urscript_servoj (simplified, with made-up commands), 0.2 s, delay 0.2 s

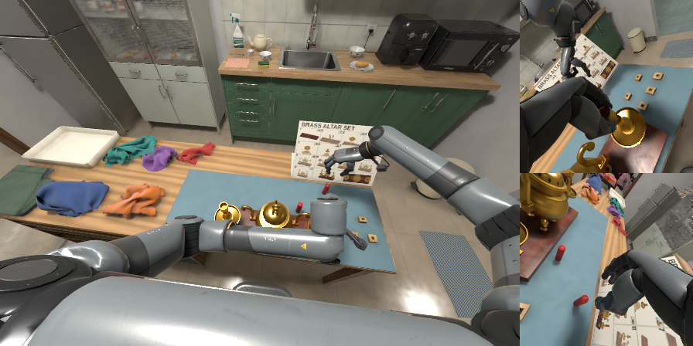R joints 44 57 -50 78 104 -60 -62, 608 -264 186, 0 0 -100, 27 96 0, 37, tips 17 20 123, 26 74 124, 6 74 125, -13 41 67. L joints 33 6 -75 106 2 -83 59, 377 -195 221, 0 -2 -100, -85 52 -1, 23, tips 16 -26 124, 25 -65 125, 6 -66 124, -14 -43 56. Torso joints 805. Base. Camera 124 8 772, 60 7 -80, 11 -99 0
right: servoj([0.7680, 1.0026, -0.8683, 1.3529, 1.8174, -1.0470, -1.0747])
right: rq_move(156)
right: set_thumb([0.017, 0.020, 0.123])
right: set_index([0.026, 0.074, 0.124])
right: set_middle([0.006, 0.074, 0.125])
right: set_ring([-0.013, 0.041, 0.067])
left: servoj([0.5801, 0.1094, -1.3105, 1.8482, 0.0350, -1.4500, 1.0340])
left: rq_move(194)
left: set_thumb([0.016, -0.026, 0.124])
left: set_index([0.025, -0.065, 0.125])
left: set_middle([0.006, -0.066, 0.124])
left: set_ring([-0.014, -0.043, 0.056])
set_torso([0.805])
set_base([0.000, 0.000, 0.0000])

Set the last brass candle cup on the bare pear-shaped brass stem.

right: servoj([0.7679, 1.0029, -0.8684, 1.3539, 1.8171, -1.0466, -1.0740])
right: set_middle([0.006, 0.073, 0.125])
left: servoj([0.5777, 0.1025, -1.3180, 1.8255, 0.0289, -1.4326, 1.0398])
left: rq_move(233)
left: set_thumb([0.018, -0.039, 0.121])
left: set_index([0.024, -0.058, 0.123])
left: set_middle([0.006, -0.061, 0.123])
left: set_ring([-0.013, -0.043, 0.056])
